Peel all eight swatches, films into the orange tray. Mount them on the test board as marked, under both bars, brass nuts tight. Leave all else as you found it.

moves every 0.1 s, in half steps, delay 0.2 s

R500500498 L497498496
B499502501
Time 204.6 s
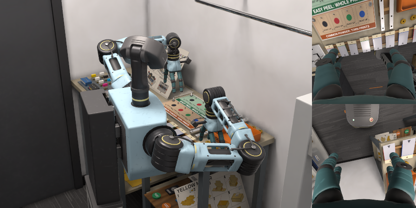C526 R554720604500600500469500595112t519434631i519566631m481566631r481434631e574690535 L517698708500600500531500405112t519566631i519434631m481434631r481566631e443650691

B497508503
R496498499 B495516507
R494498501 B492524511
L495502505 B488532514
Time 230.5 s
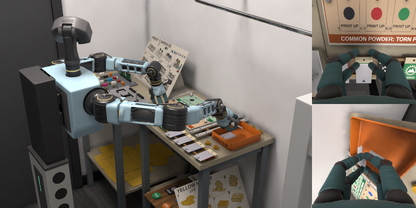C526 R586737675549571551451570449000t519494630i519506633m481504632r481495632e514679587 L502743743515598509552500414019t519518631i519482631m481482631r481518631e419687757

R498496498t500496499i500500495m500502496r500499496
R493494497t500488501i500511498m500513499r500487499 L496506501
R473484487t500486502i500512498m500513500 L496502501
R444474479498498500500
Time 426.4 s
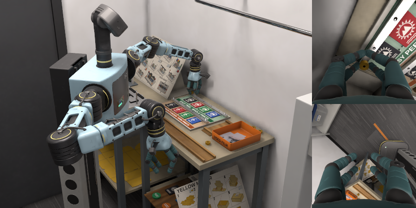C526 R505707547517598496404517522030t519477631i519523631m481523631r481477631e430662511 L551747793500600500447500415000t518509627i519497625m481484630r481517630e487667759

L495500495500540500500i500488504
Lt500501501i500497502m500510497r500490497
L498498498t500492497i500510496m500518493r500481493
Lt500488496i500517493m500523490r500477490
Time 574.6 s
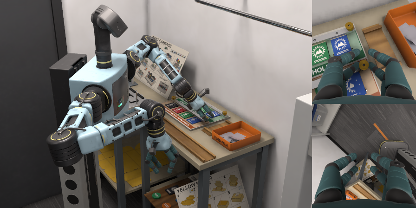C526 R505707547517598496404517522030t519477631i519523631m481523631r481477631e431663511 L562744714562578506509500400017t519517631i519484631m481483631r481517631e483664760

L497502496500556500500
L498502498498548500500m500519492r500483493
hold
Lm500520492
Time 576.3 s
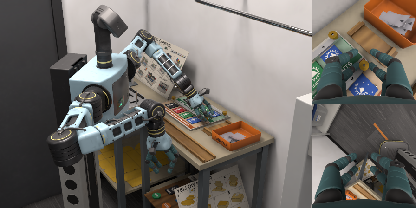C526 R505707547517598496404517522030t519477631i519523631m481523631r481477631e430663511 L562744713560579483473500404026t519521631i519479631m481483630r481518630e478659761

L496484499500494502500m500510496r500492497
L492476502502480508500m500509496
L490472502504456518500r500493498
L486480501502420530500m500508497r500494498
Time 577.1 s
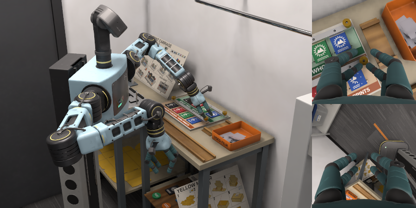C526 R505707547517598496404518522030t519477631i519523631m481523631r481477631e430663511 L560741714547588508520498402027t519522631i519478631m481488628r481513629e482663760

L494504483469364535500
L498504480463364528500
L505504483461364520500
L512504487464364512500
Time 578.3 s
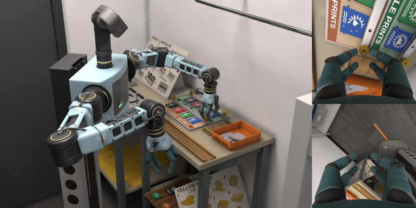C526 R505707547517598496404517522030t519477631i519523631m481523631r481477631e430663511 L563743711500600500557500582027t519522631i519478631m481479631r481521631e499678752

L498508521502364500500
L494512522502364498500
L494514518500380498500
L495510513500420498500
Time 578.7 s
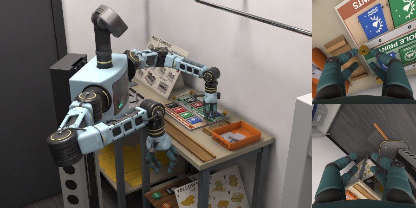C526 R505707547517598496404517522030t519477631i519523631m481523631r481477631e430663511 L564744715499600500473499596027t519522631i519478631m481479631r481521631e498678752

hold
hold
hold
L498498498
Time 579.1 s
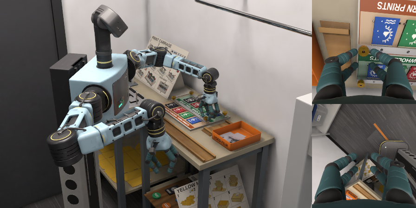C526 R505707547517598496404517522030t519477631i519523631m481523631r481477631e430663511 L563746717500600500442500581027t519522631i519478631m481479631r481521631e497678753

Lt500496500i500504500m500503500r500497500
L498502498t500494500i500506500m500505500r500495500
L498506498
L498508498500502500500t500498500i500501500m500505500r500495500
L498506498500506500500t500495498i500508497m500506498r500494498
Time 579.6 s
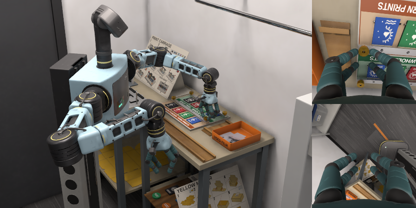C526 R505707547517598496404517522030t519477631i519523631m481523631r481477631e430663511 L563746717500600500442500581021t519518631i519481632m481482631r481518631e497678753

L499502494500542500500t500489495i500517493m500514494r500486494
L501500485500588500500t500483493i500525489m500521490r500480490
L502500479500626500500m500517491
L499500476500644500500i500526488m500512494r500488494
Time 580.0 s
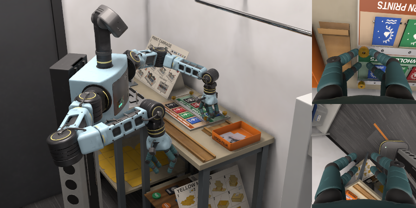C526 R505707547517598496404517522030t519477631i519523631m481523631r481477631e430663511 L563747716500600500452500588018t519516631i519482631m481492628r481508628e497679753

L495500475500652500500t500484493
L489500476500654500500
L485498479500654500500
L480498482500654500500
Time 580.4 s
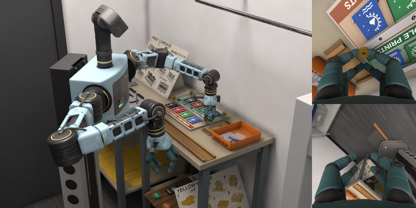C526 R505707547517598496404517522030t519477631i519523631m481523631r481477631e430663511 L564747713500600500529500596017t519516631i519483631m481495627r481506627e499680751

L477498487500654500500
L473500489500654500500
L472500496500652500500
L471498500500652500500
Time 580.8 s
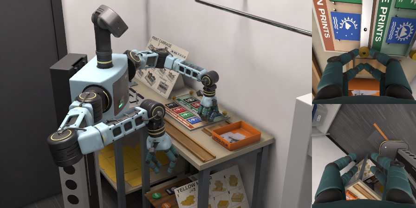C526 R505707547517598496404517522030t519477631i519523631m481523631r481477631e430663511 L561747710500600500592500538017t519517631i519483631m481495627r481506627e498679752

L473498506500652500500
L476498511500654502500
L479498517500654502500
L482498520500652502500
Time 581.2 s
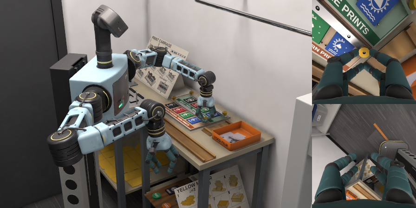C526 R505707547517598496404517522030t519477631i519523631m481523631r481477631e430663511 L557747710500600500589500454017t519517631i519484631m481495627r481506627e496677754

L486498521498652500500
L490498522498652500500
L497498523500654500500
L503498524500654500500
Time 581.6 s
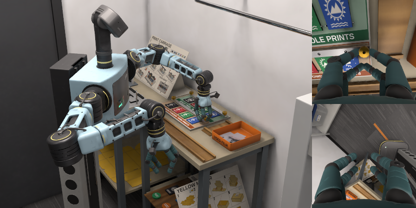C526 R505707547517598496404517522030t519477631i519523631m481523631r481477631e430663511 L555747713500600500522500402017t519516630i519483631m481495627r481506627e493674756

L506498521500654500500
L512498518500652500500e506494499
L515498515500652500500
L519498510500654500500
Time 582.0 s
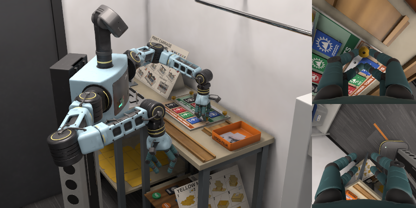C526 R505707547517598496404517522030t519477631i519523631m481523631r481477631e430663511 L556747717500600500439500421017t519516630i519483631m481495627r481506627e493673756

L520498506500654500500
L520498500500650500500
L516498499500614500500
L508498498500568500500
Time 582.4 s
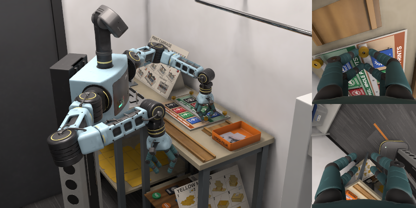C526 R505707547517598496404517522030t519477631i519523631m481523631r481477631e430663511 L559747718500600500400500496017t519516630i519483631m481495627r481506627e495674755

hold
hold
hold
hold
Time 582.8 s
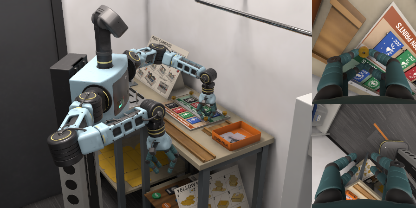C526 R505707547517598496404517522030t519477631i519523631m481523631r481477631e430663511 L561747718500600500406500535017t519516630i519483631m481495627r481506627e496675754

Lt500490497i500516494m500507497r500493497
L496498501500494500500t500498499i500503499m500501499r500499499
L494498501500476500500t500502500i500498500m500498500r500502500
L490498502500450500500t500504500i500497500m500496500r500504500
L484498501500414500500i500497500
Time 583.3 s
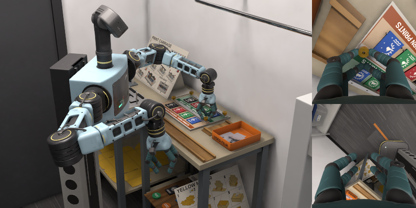C526 R505707547517598496404517522030t519477631i519523631m481523631r481477631e430663511 L561747718500600500405500532020t519517630i519481631m481493627r481507627e495674754

L480498500500382500500
L477500497500360500500t500499500
L476498493500352500500t500499500
L477500487500350500500t500501500m500493502r500507502
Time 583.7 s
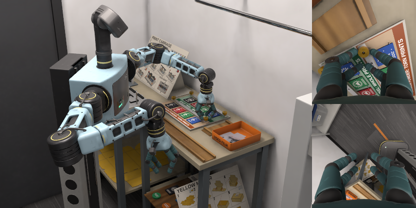C526 R505707547517598496404517522030t519477631i519523631m481523631r481477631e430663511 L558747718500600500403500474026t519520631i519478631m481490627r481510627e494673755

L480498484500350500500m500491503r500509503
L486498481500348500500m500491503r500509503
L489498478500348500500m500494502r500506502
L495500477500348500500m500496501r500504501
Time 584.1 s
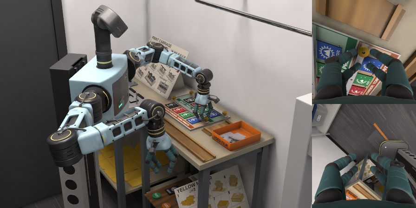C526 R505707547517598496404517522030t519477631i519523631m481523631r481477631e430663511 L555747716500600500456500410027t519521631i519478631m481483630r481517630e493673756

L499500476502348500500
L505498476500348500500
L508498478500348500500
L513498483500348500500
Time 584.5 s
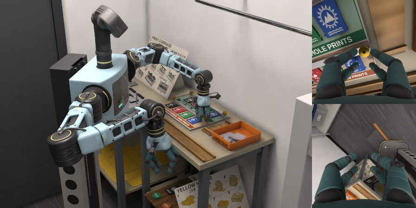C526 R505707547517598496404517522030t519477631i519523631m481523631r481477631e430663511 L555747712500600500540500408027t519521631i519478631m481479631r481521630e494675755

L517500484500350500500e521512485
L520500490502350500500
L521500494502350500500
L521500502500348500500
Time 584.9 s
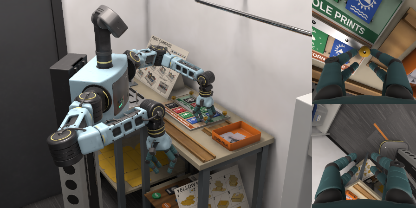C526 R505707547517598496404517522030t519477631i519523631m481523631r481477631e430663511 L558747709500600500596500471027t519521631i519478631m481479631r481521631e497677753

L522498506500348498500
L519498512500348500500
L517498515502348500500
L514498518500348500500
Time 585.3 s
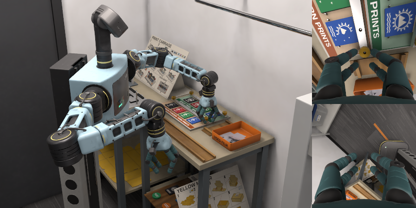C526 R505707547517598496404517522030t519477631i519523631m481523631r481477631e430663511 L562747710500600500584500554027t519521631i519478631m481479631r481521631e499679752

L510500520502350500500
L505500523500350500500
L499498525500350500500
L493498524500348500500
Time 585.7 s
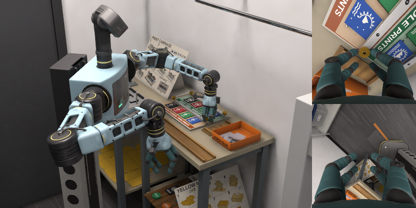C526 R505707547517598496404517522030t519477631i519523631m481523631r481477631e430663511 L564747713499600500514500599027t519521631i519478631m481479631r481521631e499679751

L490498522502356500500
L491498514502396500500
hold
hold
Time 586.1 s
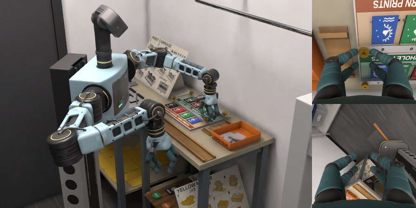C526 R505707547517598496404517522030t519477631i519523631m481523631r481477631e430663511 L563747717499600500438499579027t519521631i519478631m481479631r481521631e497678753

L498500500
hold
hold
hold
hold
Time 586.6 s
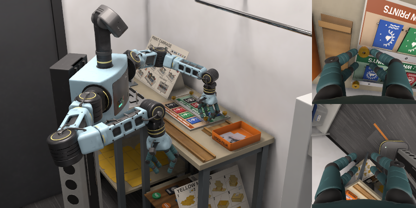C526 R505707547517598496404517522030t519477631i519523631m481523631r481477631e430663511 L563747717499600500432499573027t519521631i519478631m481479631r481521631e497678753

L498498498
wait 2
Lt500496501i500506500m500504501r500496501
hold
Lt500496500i500506499m500504500r500496500
L500498498500510498500t499498499i500502499m500501499r500499499
L502500491500550498500t499493497i500511496m500509496r500491496
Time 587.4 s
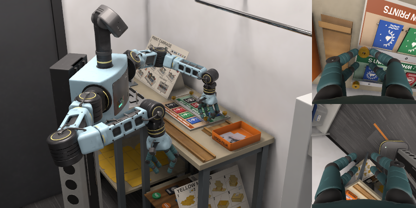C526 R505707547517598496404517522030t519477631i519523631m481523631r481477631e430663511 L563747717499600500432499573022t519519631i519481632m481481631r481519631e497678753

L505500485500598500500t500487495i500520492m500517493r500483493
L506498478500634500500t500483493i500525488m500522490r500478490
L503498477500650500500i500524489m500516492r500484492
L497498476500656500500t500483493m500511494r500489494e511498494
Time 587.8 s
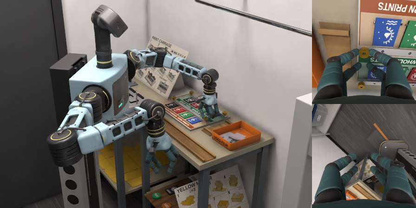C526 R505707547517598496404517522030t519477631i519523631m481523631r481477631e430663511 L563747716500600500459500591018t519518631i519484631m481493627r481507627e498679752

L493498475500656500500r500489495
L487498476500656500500
L483498479500656500500
L478498482500658500500
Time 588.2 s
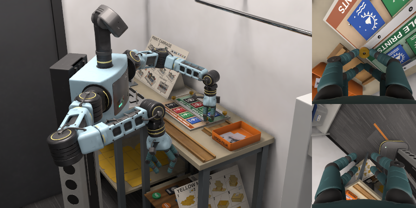C526 R505707547517598496404517522030t519477631i519523631m481523631r481477631e430663511 L563747712500600500544500590017t519517630i519484631m481494626r481506627e499679751

L475496487500658500500
L474496491500656500500
L473496498500656502500
L472498504500656502500
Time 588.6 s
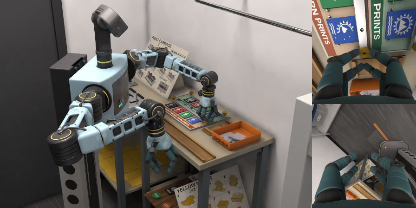C526 R505707547517598496404517522030t519477631i519523631m481523631r481477631e430663511 L561747710500600500595499532017t519517630i519484631m481494626r481506627e498678752

L473498508500658502500
L476496513500656500500
L481496516500656500500
L486496519500656500500
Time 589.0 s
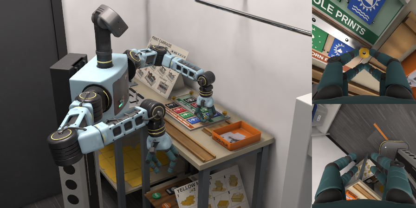C526 R505707547517598496404517522030t519477631i519523631m481523631r481477631e430663511 L557747710500600500578500437017t519517630i519484631m481494626r481506627e495676754

L490498520500658500500
L494498522500658500500
L501498522500658500500
L506496521500656500500
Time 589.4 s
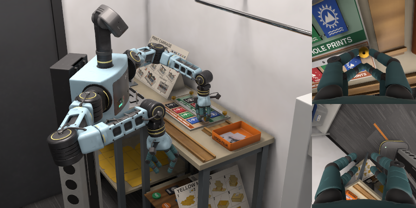C526 R505707547517598496404517522030t519477631i519523631m481523631r481477631e430663511 L555747714500600500500500400017t519516630i519483631m481494626r481506627e493673756

L510496518500656500500t499486494i500525488
L515496515500656500500
L519496510500658500500
L520496506500658500500
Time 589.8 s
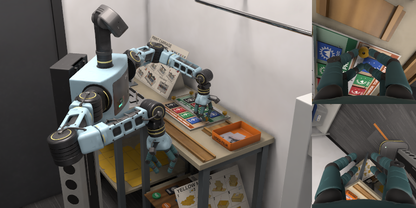C526 R505707547517598496404517522030t519477631i519523631m481523631r481477631e430663511 L557747717500600500422500437017t519516630i519483631m481494626r481506627e493673756

L520496500500650500500
L514496499500606500500
L508496498500558500500
hold
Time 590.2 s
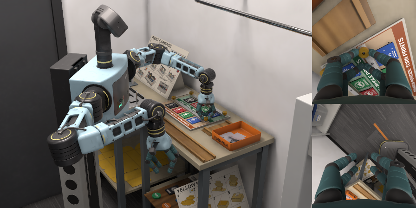C526 R505707547517598496404517522030t519477631i519523631m481523631r481477631e430663511 L560747718500600500402500519017t518516630i519483631m481494626r481506627e495675754

Lt500488495i500522490m500508496r500492496
Lt500492498i499515495m500501500r500499500
Lt500494499i499513496m500499501r500501501
Lt500497499i500506498
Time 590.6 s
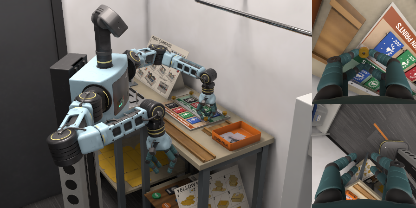C526 R505707547517598496404517522030t519477631i519523631m481523631r481477631e430663511 L561747718500600500406500535018t518517631i519483631m481493627r481506627e495675754

Lt500499499i500500499m500501499r500499499
L494498501500488500500t500501499i500498500m500499499r500501499
L492498502500466500500t500503499i500496499m500497499r500503499
L486498501500432500500i500497500
L482498500500396500500t500502500r500502500
L477500499500370500500t500500501m500493502r500507502
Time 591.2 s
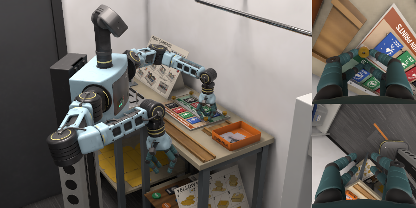C526 R505707547517598496404517522030t519477631i519523631m481523631r481477631e430663511 L561747718500600500403500525024t519520630i519480631m481491627r481509627e495675755

L474500495500356500500t500500501m500491503r500509503
L476500491500350500500m500491503r500509503
L479498486500348500500m500494502r500507502
L482498481500348500500t500501500m500496502e504494499
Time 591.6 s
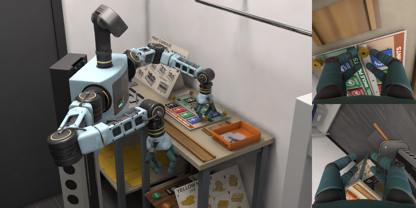C526 R505707547517598496404517522030t519477631i519523631m481523631r481477631e430663511 L558747718500600500407500464026t519521631i519478631m481486628r481514628e493674756

L487498478500348500500
L493498477500348500500
L497500476500350500500m500499500r500501501
L501500477500350500500
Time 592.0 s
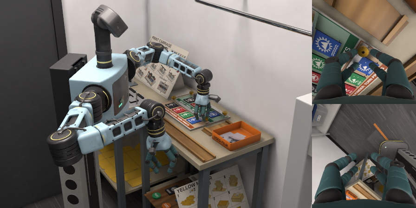C526 R505707547517598496404517522030t519477631i519523631m481523631r481477631e430663511 L555747715500600500477500403027t519522631i519478631m481479631r481520630e493673756

L506500478500348500500
L512500481500348500500
L517498482500348500500
L519498486500348500500
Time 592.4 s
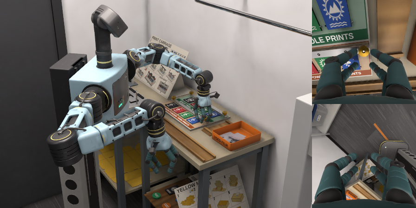C526 R505707547517598496404517522030t519477631i519523631m481523631r481477631e430663511 L555747711500600500550500413028t519522631i519478631m481479631r481521631e494675755

L521498492500348500500
L520500498502350500500
L521498504502350500500
L520500508500350500500
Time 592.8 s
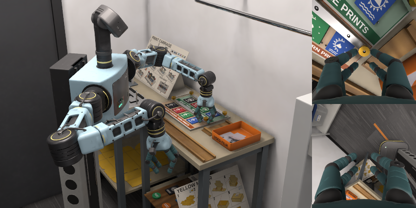C526 R505707547517598496404517522030t519477631i519523631m481523631r481477631e430663511 L558747709500600500598500482028t519522631i519478631m481479631r481521631e497678753

L519498512500348498500
L516498517500348500500e505500497
L510498520500348500500
L507498523500348500500
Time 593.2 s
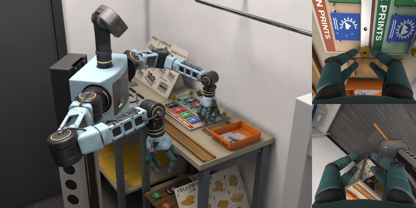C526 R505707547517598496404517522030t519477631i519523631m481523631r481477631e430663511 L562747710500600500578500563028t519522631i519478631m481479631r481521631e499680751

L503500524500348500500
L497500523500350500500
L490500522500350500500
L490498519500376500500
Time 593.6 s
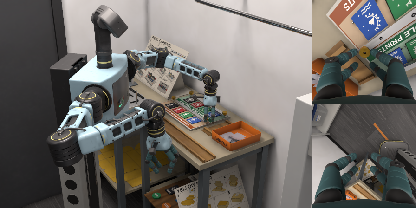C526 R505707547517598496404517522030t519477631i519523631m481523631r481477631e430663511 L564747714500600500491500600028t519522631i519478631m481479631r481521631e498679752

L492498512500420500500
hold
hold
hold
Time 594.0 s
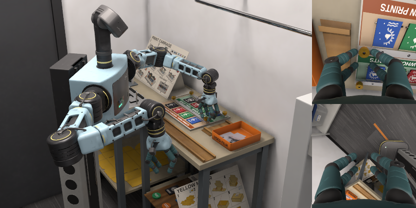C526 R505707547517598496404517522030t519477631i519523631m481523631r481477631e430663511 L563747717500600500435500576028t519522631i519478631m481479631r481521631e497678753

hold
Lt500495500i500505500m500504500r500494500
L496500501502502500500
Lt500495500i500505500m500504500r500494500
L498500500500510500500t500501500i500501500m500504500
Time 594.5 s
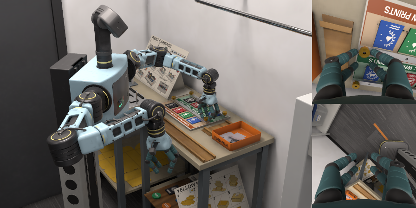C526 R505707547517598496404517522030t519477631i519523631m481523631r481477631e430663511 L563747717500600500431500573024t519520631i519480631m481480631r481519631e497678753

L503498493500552500500t500497499i500505498m500503499r500496498
L507500486500598500500t500491497i500515495m500511496r500488495
L506500480500634500500t500485494i500523490m500519491r500480490
L503498477500650500500t500484493i500524489m500519491r500480490
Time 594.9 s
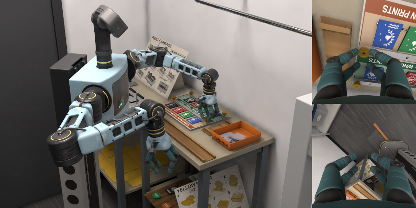C526 R505707547517598496404517522030t519477631i519523631m481523631r481477631e430663511 L563747716500600500443500582021t519519631i519481631m481485630r481514630e497678753

L497498476500656500500t500483493i500524489m500514493r500486493
L493498475500658500500r500488494
L487498476500656500500
L483498479500656500500
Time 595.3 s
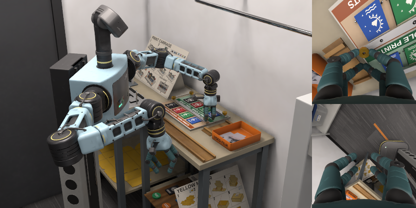C526 R505707547517598496404517522030t519477631i519523631m481523631r481477631e430663511 L564747713500600500523500597017t519517630i519483631m481493627r481504627e499680751

L478498482500656500500
L475498487500656500500
L472498492500656500500
L471496498500658500500
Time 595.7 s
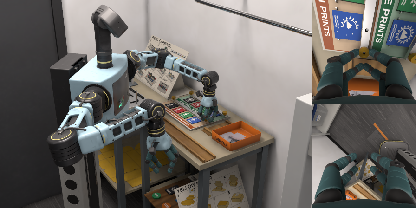C526 R505707547517598496404517522030t519477631i519523631m481523631r481477631e430663511 L561747710500600500590500543017t519517630i519484631m481493627r481504627e498679752

L472496504500658502500
L473498508500656502500
L476498513500656502500
L479498517500656500500
